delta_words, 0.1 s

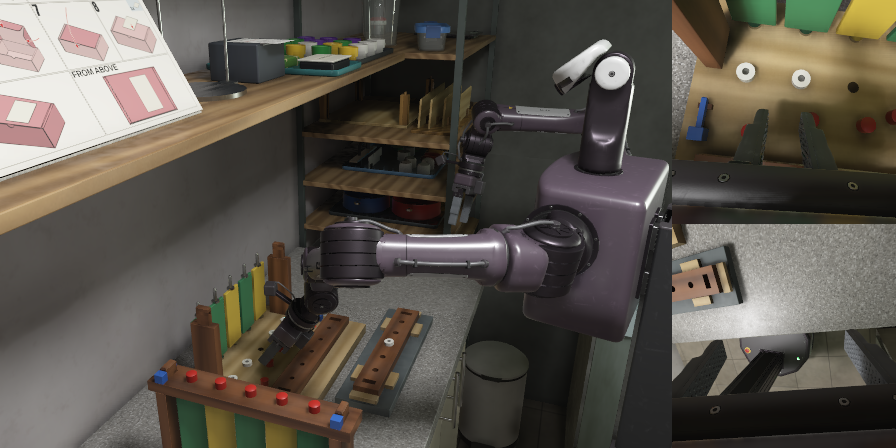R 329 597 1538, -20 95 -22, 43 29 86, 110. L -147 752 1132, -56 81 18, 32 0 95, 28. Base. Camera 828, 0 37 93, 100 0 0

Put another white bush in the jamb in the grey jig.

R right 0 L left 46 down 2 near 15 ccw 1 B500500500
